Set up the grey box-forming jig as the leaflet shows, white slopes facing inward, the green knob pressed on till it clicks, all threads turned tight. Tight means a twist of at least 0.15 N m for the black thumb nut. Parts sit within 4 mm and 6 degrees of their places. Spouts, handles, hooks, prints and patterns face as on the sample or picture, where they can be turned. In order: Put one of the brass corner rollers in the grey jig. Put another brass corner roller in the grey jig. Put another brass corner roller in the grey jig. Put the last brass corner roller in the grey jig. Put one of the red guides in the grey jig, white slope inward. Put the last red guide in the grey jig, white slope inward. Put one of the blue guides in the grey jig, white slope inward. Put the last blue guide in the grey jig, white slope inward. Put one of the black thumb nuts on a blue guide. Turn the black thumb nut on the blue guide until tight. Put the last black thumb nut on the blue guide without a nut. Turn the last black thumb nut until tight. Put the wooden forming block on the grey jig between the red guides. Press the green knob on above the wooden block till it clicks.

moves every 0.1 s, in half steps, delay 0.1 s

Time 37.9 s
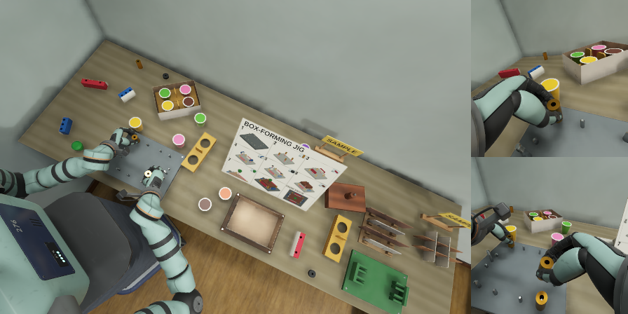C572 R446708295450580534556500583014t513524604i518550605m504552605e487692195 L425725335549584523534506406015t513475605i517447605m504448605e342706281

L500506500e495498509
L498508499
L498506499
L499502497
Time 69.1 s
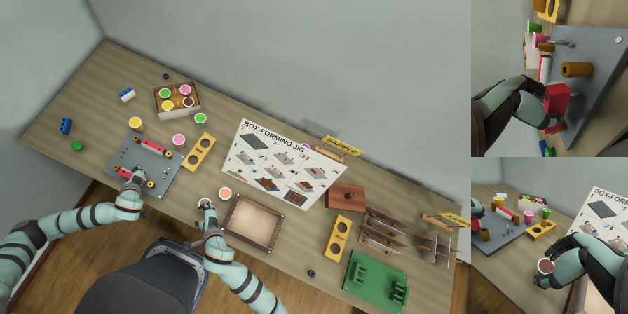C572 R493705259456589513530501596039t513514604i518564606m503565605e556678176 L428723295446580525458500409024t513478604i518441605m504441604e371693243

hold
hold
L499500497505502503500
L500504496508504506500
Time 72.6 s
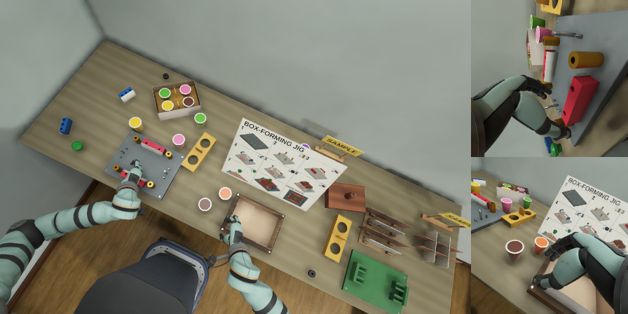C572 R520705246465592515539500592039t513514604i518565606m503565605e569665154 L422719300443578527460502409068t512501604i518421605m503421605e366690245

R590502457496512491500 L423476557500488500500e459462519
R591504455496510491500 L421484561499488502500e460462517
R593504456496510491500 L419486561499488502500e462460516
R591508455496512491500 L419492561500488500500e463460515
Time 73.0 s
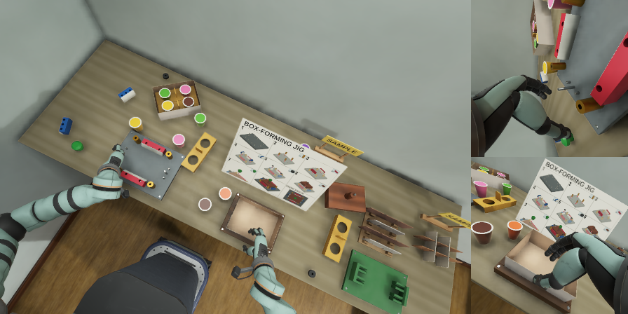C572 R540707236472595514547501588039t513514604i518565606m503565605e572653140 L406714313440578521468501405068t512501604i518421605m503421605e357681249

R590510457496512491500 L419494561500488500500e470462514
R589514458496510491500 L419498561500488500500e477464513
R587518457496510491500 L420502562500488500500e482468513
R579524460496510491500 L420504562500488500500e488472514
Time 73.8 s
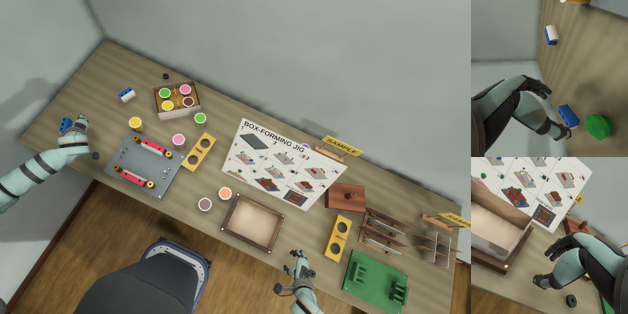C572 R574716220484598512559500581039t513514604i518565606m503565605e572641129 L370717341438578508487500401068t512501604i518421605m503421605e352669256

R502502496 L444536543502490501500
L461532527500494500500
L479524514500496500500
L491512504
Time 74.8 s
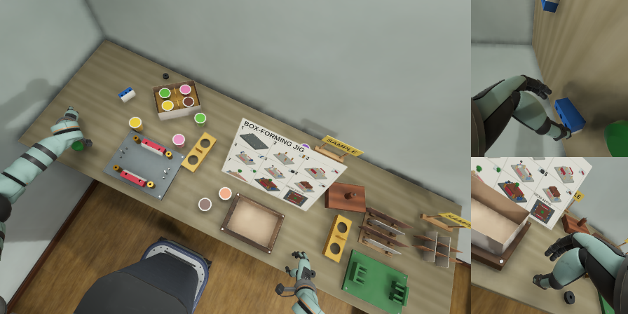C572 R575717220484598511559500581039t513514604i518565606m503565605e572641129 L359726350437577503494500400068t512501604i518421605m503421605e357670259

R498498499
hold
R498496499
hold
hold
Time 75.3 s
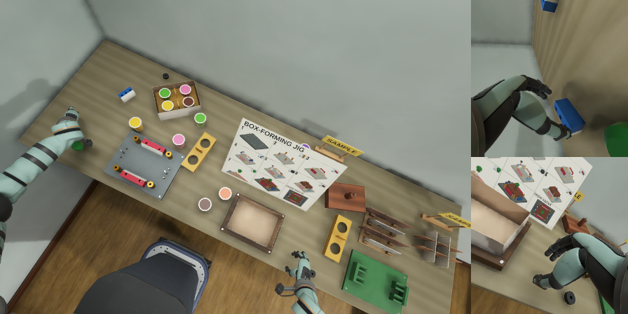C572 R575717220484598511559500581039t513514604i518565606m503565605e572641129 L359726350437578503494500400068t512501604i518421605m503421605e358670259

L494504499t500503500i499496500m500496500
L488510498501500498500
L481518497
L476524499
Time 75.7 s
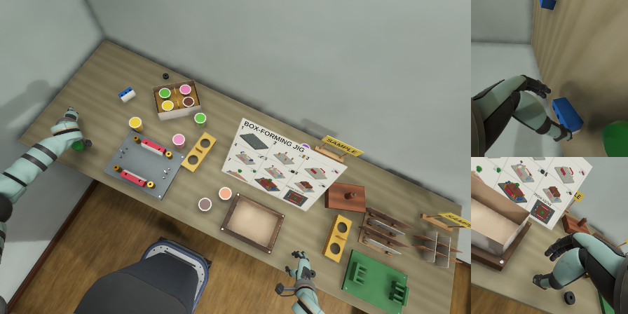C572 R575717220484598511559500581039t513514604i518565606m503565605e572641129 L357729350437578504494500400074t512504604i517417605m503417605e357670259

L478524500
L480522499
L485516499
L489508499
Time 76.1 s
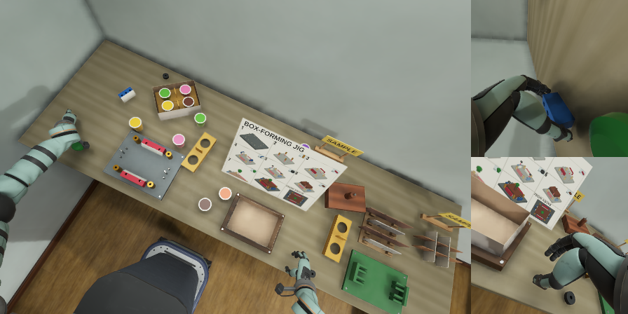C572 R575717220484598511559500581039t513514604i518565606m503565605e572641129 L352735350437578504494500400075t512504604i517417605m503417605e359671259

hold
L498498499
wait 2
Lt500497500i500503500m500504500
Lt500495500i500505500m500506500
Lt500495500
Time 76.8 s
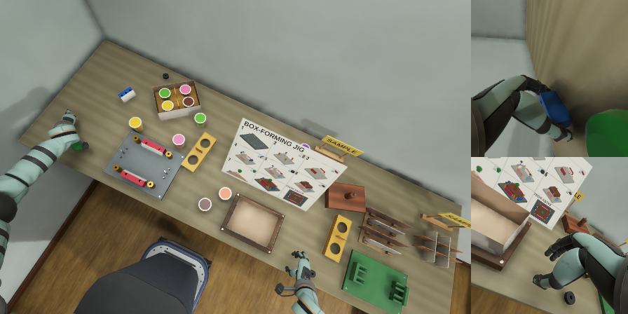C572 R575717220484598511559500581039t513514604i518565606m503565605e572641129 L352735350437578504494500400071t512502604i517419605m503419605e359671259

Lt500495500i500504500m500505500
Lt500495500i500505500m500505500
Lt500495500m500505500
Lt501500500i500505500m500500501
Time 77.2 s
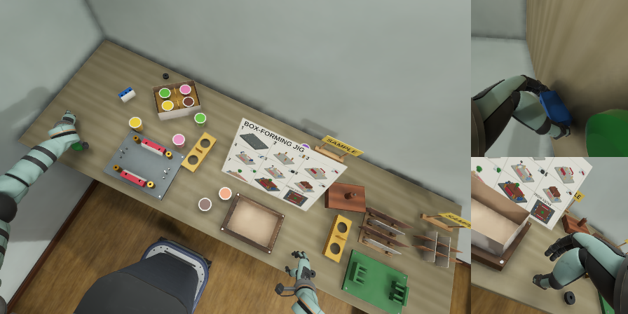C572 R575717220484598511559500581039t513514604i518565606m503565605e572641129 L352735350437578504494500400061t513498604i517424605m503425605e359671259

Lt500492500m500502500
Lt501483500i500508501m500505500
Lt501476498i500512500m500508499
R501498498500502500500 L499496497i500513500
R507500495499504497500 L499492497i500514499m500509499
R517504489497504496500 L504484497
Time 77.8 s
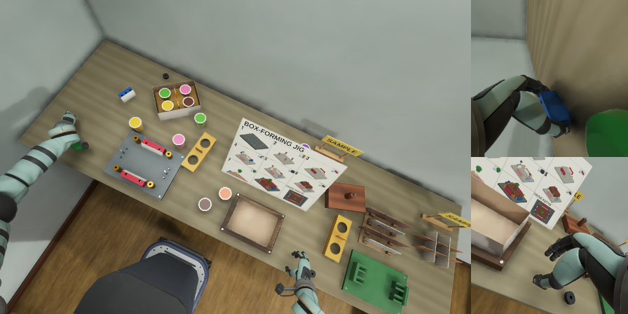C572 R575717220485598511560500580039t513514604i518565606m503565605e572641129 L352735350437578504494500400058t513495604i517425606m503425605e359671259

R535508480497508494500 L516470490500502500500
R552512473494514490500 L529458483500504500500
R565516466490518488500 L550450474500506500500
R573518463490518488500 L567446467500506500500e479492489
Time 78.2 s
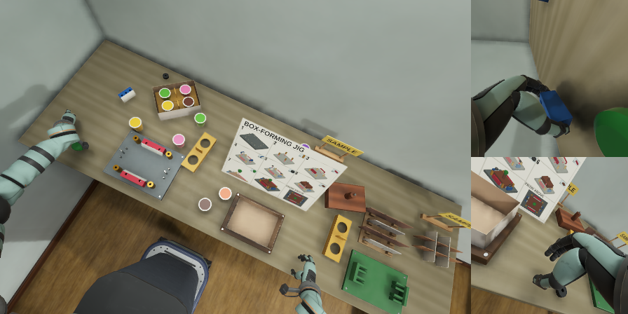C572 R584720215491599508566500575039t513514604i518565606m503565605e572641128 L357728348438578505492500400058t513496604i518425605m503425605e354670257

R569516466490516488500 L578448462500508500500
R558514471491516491500 L586454459500510500500
R541510478493512492500 L589460458500510500500
R525504486496506495500 L590466457500508500500
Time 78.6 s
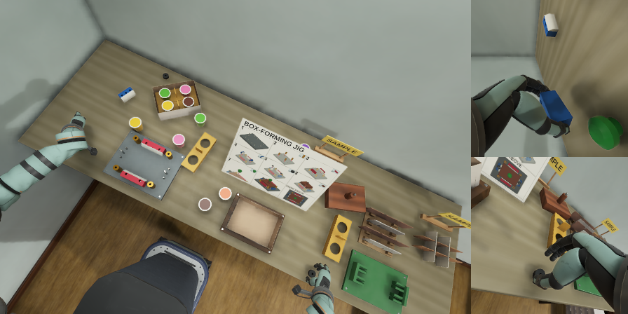C572 R598724208498600502575500567039t513514604i518565606m503565605e572642128 L374718340438578510485501401058t513496604i518425605m503425605e352671255

R510500494 L593472456500508500500
L595476457498508499500e535524507
L595480457498510499500e541524508
L595482457499510502500e549530505
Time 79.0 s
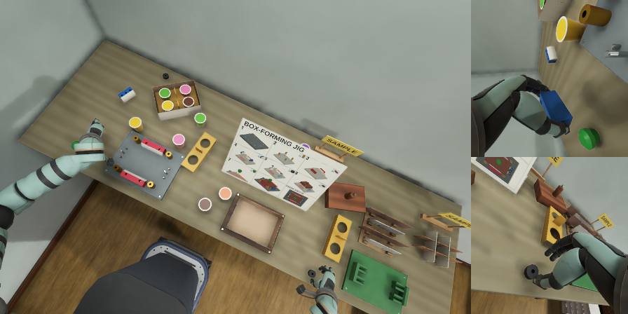C572 R601724207499600500576500565039t513514604i518565606m503565605e572643129 L395713330439578514478500402058t513496604i518425605m503425605e359677255

L594488454499508502500e556532504
L595492455500508500500
L595494457500510500500t499478498m501508499
L593498456500510500500
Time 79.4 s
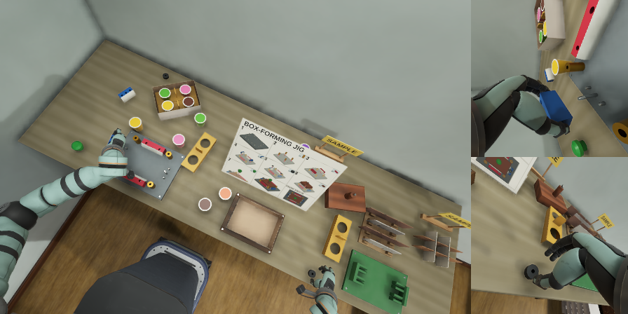C572 R601724207500600500576500565039t513514604i518565606m503565605e572643129 L416711320440578518471500404058t513496604i518425605m503425605e373684255

L593502456500510500500e567522496
L593506456500510500500e569518497
L593510456500510500500e571516494
L591516455499508497500t502478498m500509499e570514491
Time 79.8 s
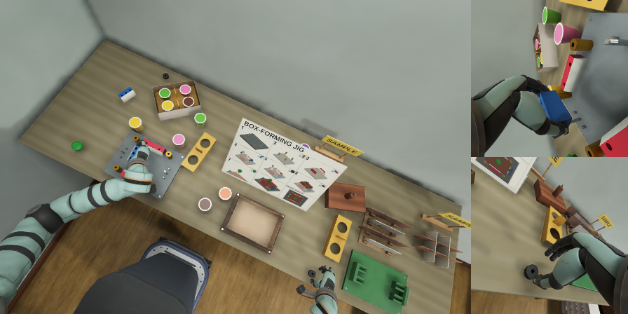C572 R601725207500600500576500565039t513514604i518565606m503565605e572643128 L437712311441577523464500407058t511496604i518425605m504425605e388689254

L584516460499508497500
L572516465500508500500
L551512475500506500500
L531508484
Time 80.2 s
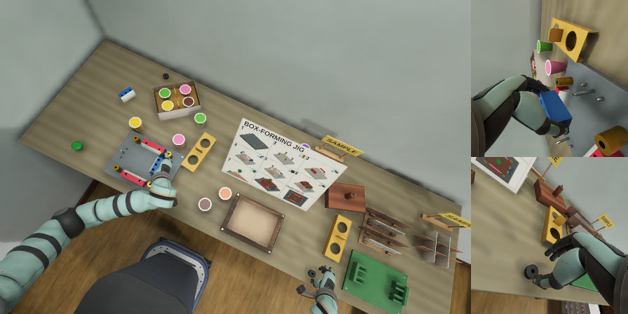C572 R601725207499600500576500565039t513514604i518565606m503565605e572643128 L455716302442577526459500409058t512496604i518425605m504425605e400691251

R496496498 L514502491501502498500
hold
hold
hold
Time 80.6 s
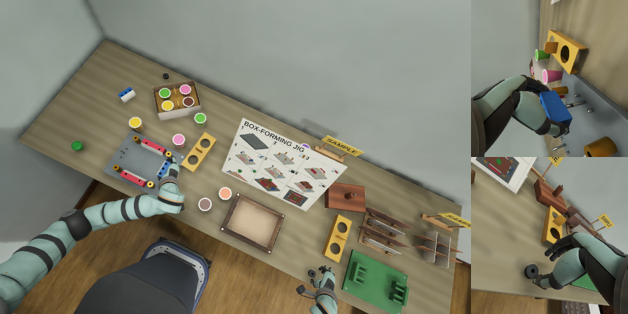C572 R601725207500600500576500566039t513514604i518565606m503565605e572643128 L458717301443578527458500409058t512496604i518425605m504425605e401691251

hold
hold
L496496500
Lt503478498
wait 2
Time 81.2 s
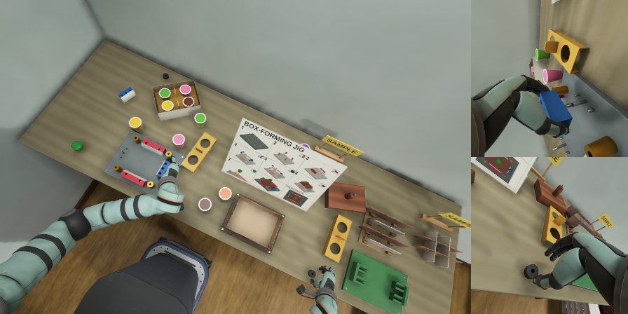C572 R601725207500600500576500565039t513514604i518565606m503565605e572643128 L458717301443578527458500409058t513496604i518425605m504425605e401691251

R498498499
R498504499 L496500498
R496508498
R496508498 L497500501
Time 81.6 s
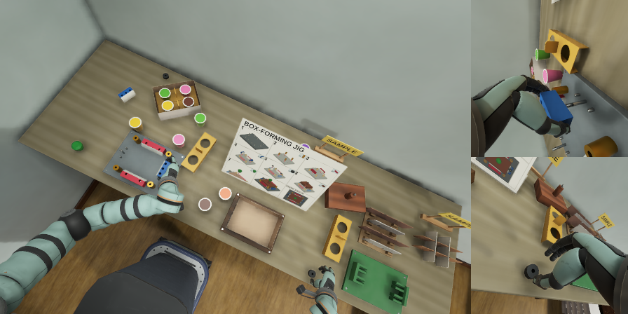C572 R601726207500600500576500565039t513514604i518565606m503565605e571644129 L458717301443578527458500409058t514496604i518425605m504425605e401691251

R496506498 L497500501499502497500
R496506498
R496506498e500508504 L496502498t500478498m500508499
R498506499e501508507 L498506499
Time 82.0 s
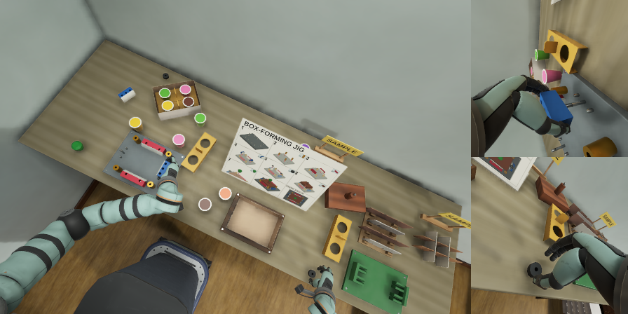C572 R601728207499600500576500566039t513514604i518565606m503565605e571646129 L458718301444578527457500410058t514496604i518425605m504425605e400691251

R498504499e500508504 L498508499
R498504499e500508504 L498508499
R498502499e500506504 L496508498
R496502498e499508502 L496508498
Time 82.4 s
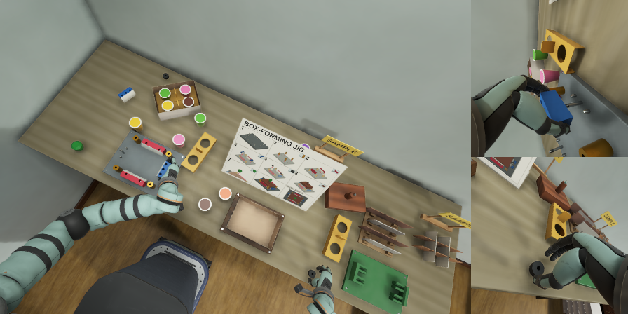C572 R601730207499600500576500565039t513514604i518565606m503565605e571647129 L458720301444578527457500410058t514496604i518425605m504425605e400691251

R496502498e499508502 L498508499
R498504499499502497500e500508504 L498508499
R497502501e500508504 L498508499
R496504498500500500500 L498508499
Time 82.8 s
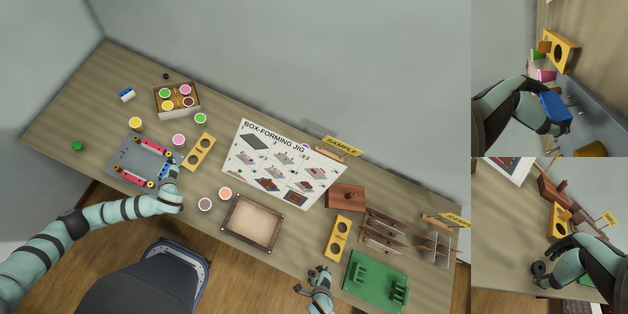C572 R601731207500600500576500565039t513514604i518565606m503565605e571648130 L458722301444578527457500410058t514496604i518425605m504425605e400691251

R498502499 L498508499
R498502499 L498508499
R496502498 L496508498
R496504498 L496508498e500494504
